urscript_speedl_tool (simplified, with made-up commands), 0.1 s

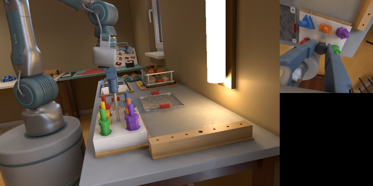R -110 158 667, -2 100 -2, 11 -2 -99, 30. Base. Camera 336, -3 26 96, 99 11 0

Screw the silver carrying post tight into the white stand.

speedl(in_tool([0.000, 0.000, 0.000, 0.00, 0.00, 0.00]), a=5)
rq_move(126)
set_base([0.000, 0.000, 0.00])
